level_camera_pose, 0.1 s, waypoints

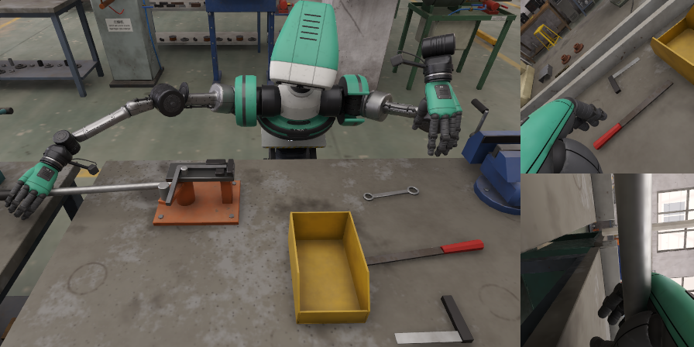R -650 663 639, -62 65 -45, 34 -29 -89, 22, tips 16 28 125, 21 65 125, 4 65 125, -12 65 122, -27 68 109. L 419 465 710, 0 100 -1, -2 1 100, 96, tips 15 12 123, 21 -106 124, 4 -106 125, -13 -107 122, -28 -104 102. Camera 707, 0 64 77, 100 0 0
R337666410438565455534471411022t500500500i500500500m500500500r500500500l500500500 L605616427500600499498501600096t500500500i500500500m500500500r500500500l500500500

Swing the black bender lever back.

R340666406434565462530476408006t499511498i500499500l500499500 L605617427500600500499500600096
